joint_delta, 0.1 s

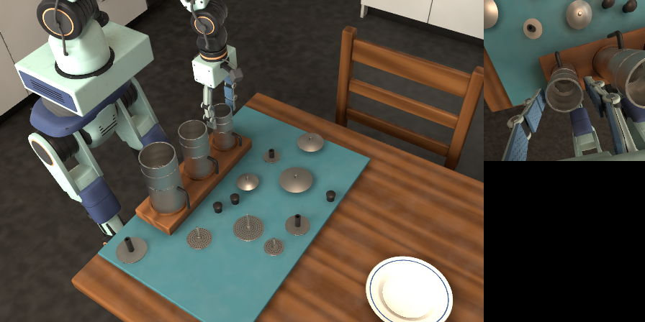R joints -24 23 -2 134 3 23 19, 347 126 154, 0 0 -100, 0 -100 0, 68. Torso joints 410. Base. Camera 1032 -655 1090, -43 53 -74, 82 57 -7

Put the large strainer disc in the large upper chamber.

R498473497499497527502500
